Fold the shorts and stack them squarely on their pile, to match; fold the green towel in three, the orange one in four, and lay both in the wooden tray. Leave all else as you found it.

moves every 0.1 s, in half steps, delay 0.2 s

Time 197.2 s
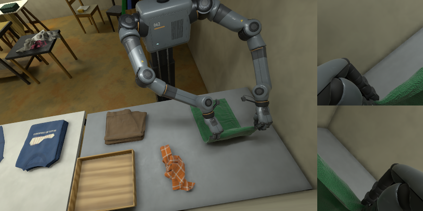C556 R565711334508598484540482410001t518536625i524553626m506555625r487548621e470635385 L623712344501598482488518598000t514462624i524449625m506448625r487453621e614624451

L500504496500500500500
hold
hold
hold
R500500500
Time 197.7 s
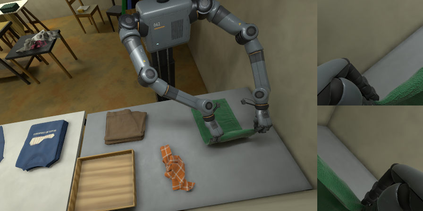C556 R565714331507598484540482410001t518536625i524553626m506555625r487548621e472636386 L623715341502599483488517598000t514462624i524449625m506448625r487453621e612627449

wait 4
R498502503 L500502504
R498506508 L499506509
R497510512 L497508512
R496510514 L495510516
R496514518 L495516520498500499500
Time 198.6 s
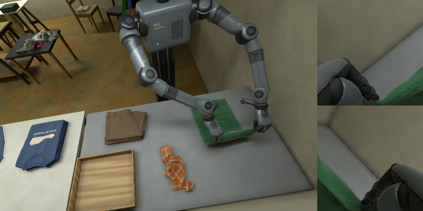C556 R565714331507598484540482410001t518536625i524553626m506555625r487548621e472637386 L623715342502598483488517598000t514462624i524449625m506448625r487453621e612627449

R494518522498500499500 L495518523
R493520524 L496520526
R494518522498500499500 L494518525498502499500
R494518522 L493520526
R494520525 L494520525498500499500
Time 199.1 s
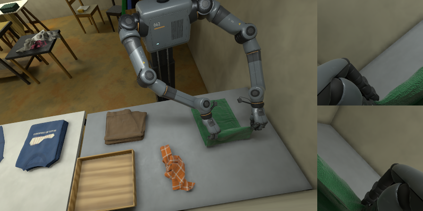C556 R564719337508598483540481410001t518536625i524553626m506555625r487548621e470640388 L622720348502598482488518598000t514462624i524449625m506448625r487453621e613629454

R494520522497500501500e498506503 L494520525
R494520522 L494520525
R495520523 L495520523497500501500
R494520525500498500500 L494520522
R494520522498498499500 L494522525
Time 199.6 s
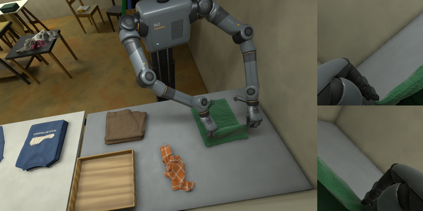C556 R563724343508598481540480411001t518536625i524553626m506555625r487548621e469642389 L620725354503598481488520597000t514462624i524449625m506448625r487453621e613634461

R494520522498500499500 L494520525498500499500
R494520522 L494522525
R494520522498500499500 L494522522
R494520522 L494522522498500499500
R494522522 L493522524
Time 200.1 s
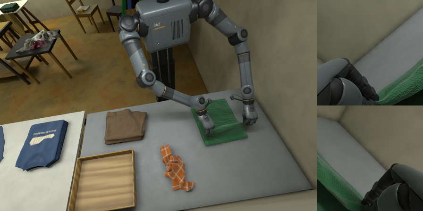C556 R561730349509598480540479411001t518536625i524553626m506555625r487548621e468646392 L619731361503598479488522597000t514462624i524449625m506448625r487453621e610642468

R494520522498500499500 L493522524
R493520524 L494520522
R494522522 L495522523497500501500
R496520521498500499500 L495522523
R495518520e504506509 L495522523
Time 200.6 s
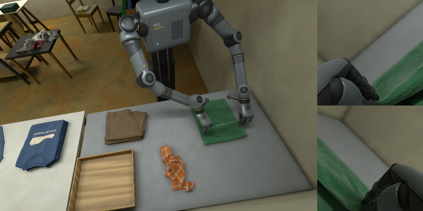C556 R560735355509597479540477411001t518536625i524553626m506555625r487548621e467650395 L617736366503597478488522597000t514462624i524449625m506448625r487453621e606648475

R495516516e503502507 L498516515
R496512510 L497512512
R498508508 L498508508
R498504503 L498504503
L499502502
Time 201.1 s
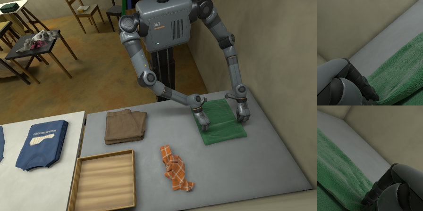C556 R559740360510597478540476411001t518536625i524553626m506555625r487548621e468652398 L616741371503597476488524596000t514462624i524449625m506448625r487453621e599655480

R499500502
hold
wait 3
R498498499 L499498497
hold
hold
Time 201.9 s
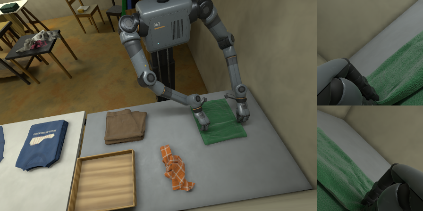C556 R558741360510597479540476411001t518536625i524553626m506555625r487548621e468652398 L616742371503597476488524596000t514462624i524449625m506448625r487453621e599656480

hold
R498502499 L500502500
R498504499503500502500 L498504499503500499500
R496508500505500503500 L495506497507500500500
R497510498507500504500 L495506497509500501500
R497510498509500505500 L497510498509500501500
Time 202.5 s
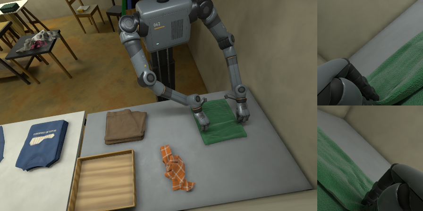C556 R558741360509597479540477411001t518536625i524553626m506555625r487548621e467652398 L616742371503597477488523597000t514462624i524449625m506448625r487453621e599655479

R497508498508500502500 L498510499508500502500
R497506498506500501500 L498506499506500501500
R495506497505500503500 L498504499504500500500
L498502499503500499500
L500500500
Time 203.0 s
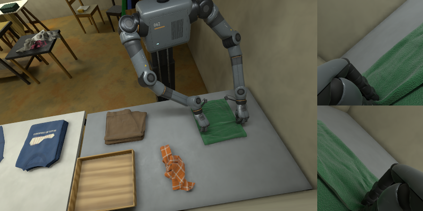C556 R557744360507599486541484410001t518536625i524553626m506555625r487548621e468652398 L615745371502599484488516598000t514462624i524449625m506448625r487453621e605649473

hold
hold
Rt505540480m500488494 L500500500502500501500m500511494r500499500
R499500502502500501500t503528488i499486494m500495497r499507501 Lt506474488i499512495m500503497r499493501
Rt500503497i501507500m500509499r499514501 L500498500503500499500t503499498i501493500m500489500r499484501
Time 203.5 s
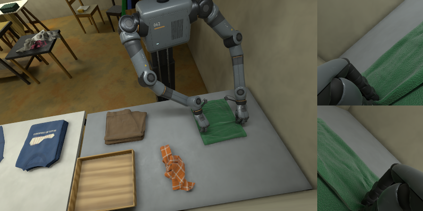C556 R557744359506599487541486410001t518536625i524553626m506555625r487547621e468652398 L614745371502599486488514598000t514462624i524449625m506448625r487453621e606648472

R499500502503500502500t499485499i502519499m500518499r498523501 Lt503516500i502479500m500483500r498474502
Rt499481499i502520499m500517499r498517500 L500498500503500502500t503520500i502480500m500486499r498482500
R500498500502500501500t499482500i502517499r499509499 L499500502503500502500t501518501i502482499m500487500r499492498
R502498501502500501500t500493500i501506500r499506499 L500498500503500499500t500507500i501493499m500493500r500497498
R501500503503500499500t500499500m500500501 L499500502503500499500i500498500
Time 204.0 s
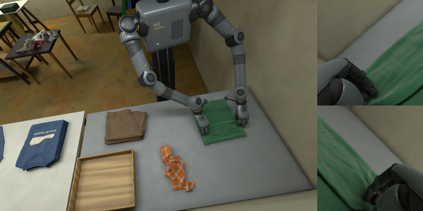C556 R557744360504599489541488409027t517526624i525568625m506571624r486568622e468651398 L614745371501599488488512599025t517474624i525432625m506433624r485429623e608645470

R501500503504500500500i500499500 Li500501500
L501500503503500502500
R499498502502500501500
R499498502502500501500 L500498500503500499500
R500500500502500501500 L497500501503500499500
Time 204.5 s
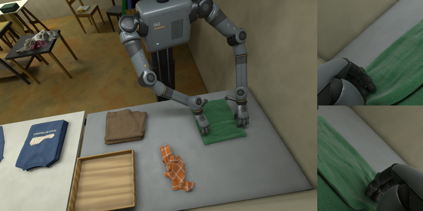C556 R557744360504600492541491409039t517519623i526574625m506574625r485574621e468651397 L614745372501600491488509599038t517481624i526426625m506426624r485426621e609643468

R501500503502500501500 L500498500503500499500
R501500503502500501500
hold
R500498500
hold
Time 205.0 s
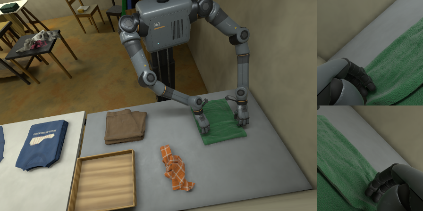C556 R557744361503600493541493409038t517519623i526574625m506574625r485574621e468651397 L615745372501600493488507599038t517481624i526426625m506426624r485426621e611640465

hold
hold
L497500501
hold
L498500499
hold
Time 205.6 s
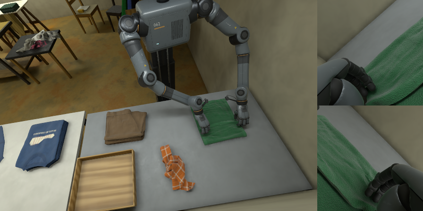C556 R557744361503600493541493409038t517519623i526574625m506574625r485574621e468651397 L614745372501600493488507599038t517481624i526426625m506426624r485426621e611640465

hold
hold
R500492500500502500500 L500492500
R497484501502506501500 L500484500502498501500
R496476502502508501500 L502474501
R496470502502508501500e490486482 L502468504502498501500
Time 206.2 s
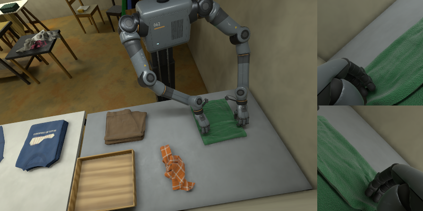C556 R557742361503600493540493409038t517519623i526574625m506574625r485574621e468651397 L614744372501600493488507599038t517481624i526426625m506426624r485426621e611639465

R494464506502510501500 L499462506502498501500
R494460510503510499500 L498458511502498501500
R492458514502508501500 L497458517502498501500
R490460520502508501500 L495460520e518442497
R492462525502508501500 L495460523502498501500e516446500
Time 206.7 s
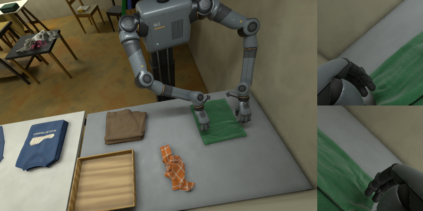C556 R555733362502600495532495405038t517519623i526574625m506574625r485574621e464648393 L614734374501600495486505599038t517481624i526426625m506426624r485426621e617625462

R489464529502508501500 L495462527e515450514
R489464533500508500500 L492466533e513454517
R490466536500508500500 L493466535500498500500e511456516
R488468542502508501500 L490468539e510460522
R486472546502508501500 L490470543502498501500e509464531
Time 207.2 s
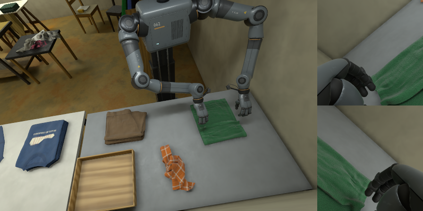C556 R553724369502600496525496403038t517519623i526574625m506574625r485574621e460647390 L613725381500600496484504599038t517481624i526426625m506426624r485426621e622611464

R488476542500508500500 L489476540
R490482536500506500500e499502502 L491482534
R492488528501504503500 L493488526
R495492520 L496492518
hold
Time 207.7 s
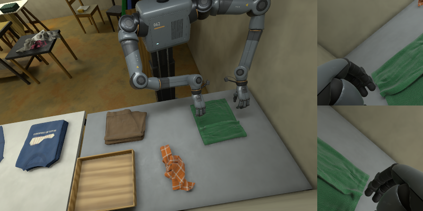C556 R549716381501600496518496402038t517519623i526574625m506574625r485574621e457648391 L610717392500600496482504598038t517481624i526426625m506426624r485426621e624602472

L499500502
R500500500
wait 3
L502498501
hold
hold
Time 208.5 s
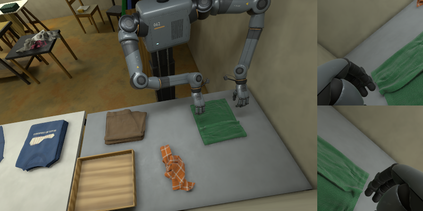C556 R549715383500600497518497402038t517519623i526574625m506574625r485574621e457648391 L610716394500600496483504598038t517481624i526426625m506426624r485426621e624601474

hold
R498500508t500501500i500499500m500499500r500497500 L499500509t500498500r500503500
R497498517t501508499i500496499m500497499 L496500518t500492499i500504500m500502500
R495498527t500502500i500498500m500497500r500499500 L492498528501498498500t500497500i500502500r500501500
R495498535t500505500i500497500m500498500r500499500 L490498536t500494499i500503500r500501500
R494498544t501512498i499493499m500496499 L487496544t501487497i499507498m500504499
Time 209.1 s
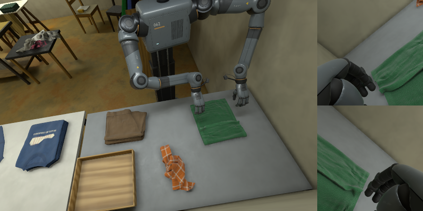C556 R548715384500600497517497402035t517521623i526573624m506573625r485572621e457649391 L610716396500600496483504598035t517478624i526427625m506426624r485428621e624601475

R492496551t500501500i500499500m500499500e500510507 L488496551t500502500i500501500m500501500
R493494554501498498500t500495500m500501500e502510508 L487498555
R491496553t499492501e502510513 L486498557
R491498553e505512515 L485498554500498500500
R491498553i500501500 L487498553i500499500
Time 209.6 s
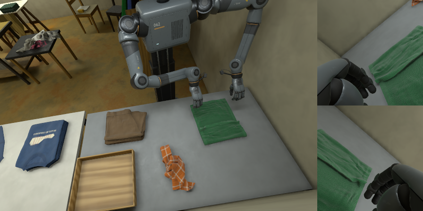C556 R547714397501600497518497402027t517527623i526569624m506570624r485571621e457651394 L607715408501600497482504598028t517474623i526431624m506429624r485429621e624598483

R493496545 L488498547
R495496539500498500500 L490498539
R497500528 L491500530502500501500
R497500517 L495498520
R498500508 L496500510
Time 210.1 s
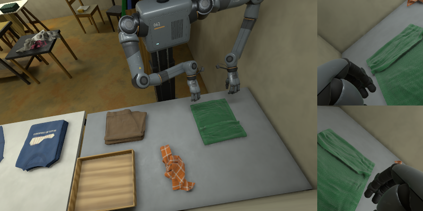C556 R545714409501600497518497402032t517522623i526571624m506571624r485571621e458655398 L603715420501600496481504598032t517477623i526429625m506429624r485429621e623594491

hold
R499500502 L500500500
hold
hold
hold
R500504500 L500504500
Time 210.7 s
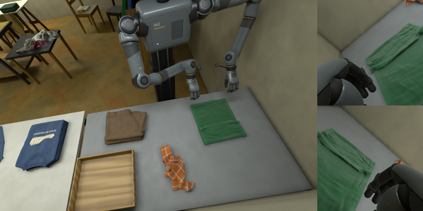C556 R544714412501600497519497402032t517522623i526571624m506571624r485571621e458656399 L603715424500600497480503598032t517477623i526429625m506429624r485429621e623594492

R500514500e504512498 L500514500e501512494
R500530500e504528498 L500530500e500528496
R501542498e503540499 L499542497e500542496
R501552498e501544503 L500552500e501550494
R500548500e501544503 L500548500e500546496
R499542502e500542500 L500542500e500542500
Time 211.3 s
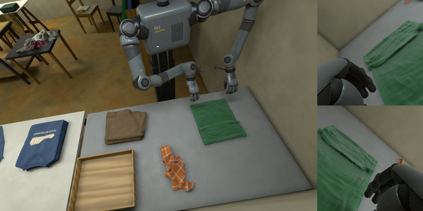C556 R544719412501600497519497402032t517522623i526571624m506571624r485571621e458661399 L603719424500600497481503598032t517477623i526429625m506429624r485429621e623599491

R499540502e500542500 L500540500e500542500
R498542499e500542500 L499542502e500542500
R498542499e500542500 L500542500e500542500
R500540500e500542500 L500540500e499540502
R500534500e501540498 L500534500e500536504
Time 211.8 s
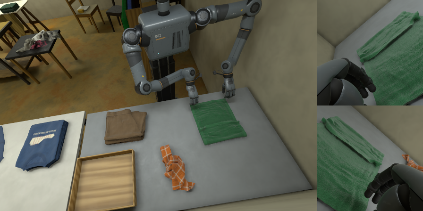C556 R544733412501600497519497402032t517522623i526571624m506571624r485571621e458673399 L602733424500600497481503598032t517477623i526429625m506429624r485429621e623612490

R500522500e502534497 L500522500e498526508
hold
hold
hold
hold
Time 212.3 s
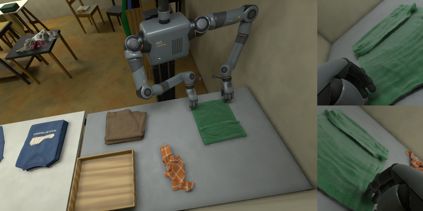C556 R544740412501600497519497402032t517522623i526571624m506571624r485571621e458682398 L603741424500600497481503598032t517477623i526429625m506429624r485429621e623619492

R501502498 L500502500
R500504496 L501504498
R501506491 L499506497
R499506490 L499508497
R499510490 L499510497
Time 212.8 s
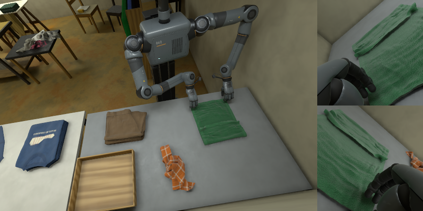C556 R544740412501600497519497402032t517522623i526571624m506571624r485571621e458681398 L603741424500600497480503598032t517477623i526429625m506429624r485429621e623620491

R500512493 L501512498
R500512496 L501512498
R500510500 L500512500
R500510500 L499510502
L500506500
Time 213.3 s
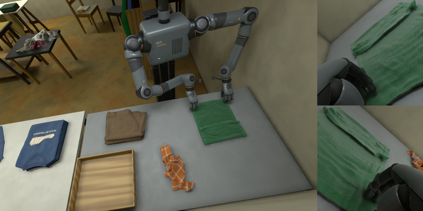C556 R544743410501600497519497402032t517522623i526571624m506571624r485571621e458681398 L603744423500600497481503598032t517477623i526429625m506429624r485429621e624622489

R499504502
R499502502
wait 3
R500502500 L500502500
R500506500 L500506500
R500506500
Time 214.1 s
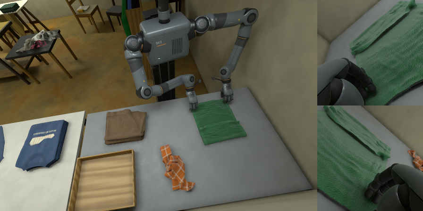C556 R544744410501600497519497402032t517522623i526571624m506571624r485571621e458682399 L603745423500600497481503598032t517477623i526429625m506429624r485429621e624623489

R500506500 L500504500
R500506500 L500504500
R500506500 L499504502
L500504500
R500504500500500500500 L500506500
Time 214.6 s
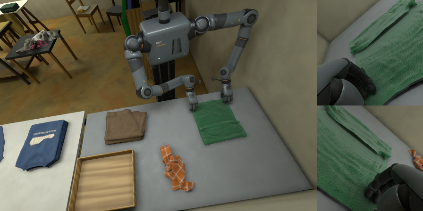C556 R544746410501600497519497402032t517522623i526571624m506571624r485571621e458682399 L603746423500600497480503598032t517477623i526429625m506429624r485429621e624624488

L500506500
R500506500
Ri500500501
Lm500500501
Rm500501501
Ri500501500
Lt499500501
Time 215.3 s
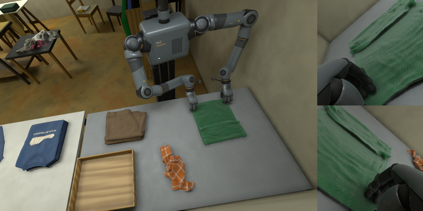C556 R545746410502600496519496402032t517522623i526570625m506571624r485571621e458682399 L603747423501600496480504598032t517477623i526429624m506429625r485429621e624625488

hold
Rt500504500i500495500m500495500r500496500 Lt500495500i500504500m500505500r500504500
R499504497 L501506498498500499500t500494500
R500506496500500500500t500504500i499494500m500495500r500496500 L503506495t500493500i500504500m500505500r500504500
R501506494t500504500i499494500m500495500r500496500 L503504495i500504500m500505500r500504500
R501504494499500502500i499494500m500496500r500496500 L503504495498500499500t500493499i500504500m500505500r500504500
R501506494t500504500i499494499m500495500r500496500 L503504495t500493499i500504500m500505500r500504500
R500506496498500499500t500504500i499494499m500496500r500496500 L503504495497500501500i500504500m500505500r500504500
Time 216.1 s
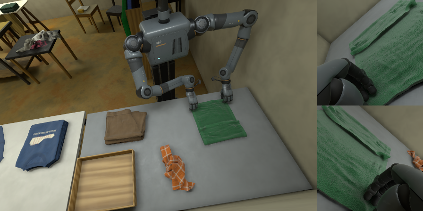C556 R545746409502600495519495402023t517526623i525566625m506566624r486567621e458682399 L603747423501600496480504598023t516473624i525434624m506435625r486434621e624625488

R500504496498500499500t500504500i499494499m500496500r500496500 L500504496496500500500t500496500i500504500m500505500r500504500
R499504495497500501500t500504500i500496500m500496500r500496500 L500504496t500496500i500504500m500505500r500504500
R501506494496500500500t500505500i500496500m500496500r500496500 L500504496496500500500t500496500i500504500m500505500r500504500
R500506496496500500500t500505500i500496500m500496500r500496500 L501506494496500500500t500495500i500504500m500505500r500504500
R499506495t501506500i500496500m500496500r500496500 L502506497496500500500t501494500i500504500m500505500r500504500
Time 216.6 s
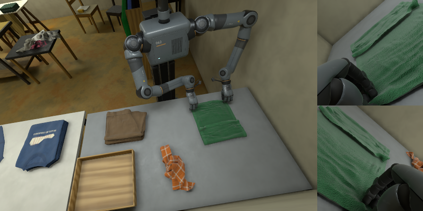C556 R545746407502600493519493402010t517531624i524557624m506558624r486560621e458682399 L603747421502600493480507598008t516466624i525441624m506443625r486441621e624626487

Rt500507499i500495500m500495500r500496500 L501506498t501493499i500504500m500506499r500504500
R500506496499500502500t500508499i499495499m500495500r500496500 L501506498t501497499i500505500m500504499r500504500
R500506496t500504499i499494499m500495500r500495500 L501506498i499506500m500501499r500505500
Ri500497499m500494499r500495500 Li499506499r500505500
R499506497t502518494i499491497m500495497r500495500 Lt501489497i500504498m500504498r500504500
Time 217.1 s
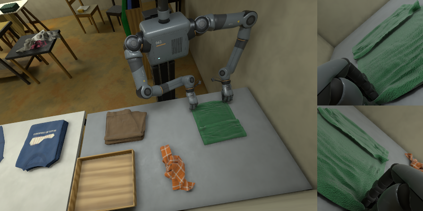C556 R545745407503600491519491402004t516533625i524552625m506553625r487554621e459682399 L603747420502599490481511598003t516465625i524446625m506447626r487447621e624626487

Rt504532487i499485493m500492495 Lt503475491i499511495m500508497
R498504499t506542480i498479489m500490493 L502504501t505464484i499518491m500511495
Rm500490494 Lt506461481i498521490m500513494
hold
Li498521489
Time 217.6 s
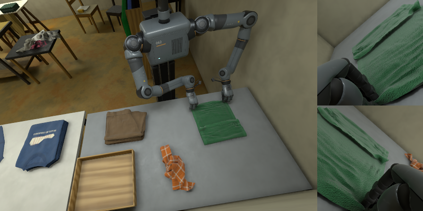C556 R545745407502600491519491402001t516534624i524550625m506552625r487548621e459682399 L603747420502599490481511598000t516464624i524448625m506447625r487452621e624626487

Rm500488494
R500502496 L500502500t506462480
R501498494 L500498496i498522489m500514493
R501492491 L502492492
R503486488 L503486488
R503480483 L502478485503500499500
R504474482502500501500 L503474480
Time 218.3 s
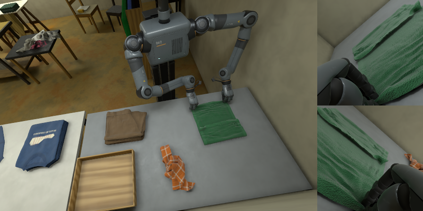C556 R545745406502600491519491402001t516535624i524551625m506553625r487547621e458682399 L603746420502599490480510598000t517463624i524447625m506447626r487452621e624626488

R504474479 L504472479502500501500
R505474477 L503472476
R505474477 L504474474502500501500
R505474477502500501500e499484483 L505476477
R505476477 L503476476503500499500
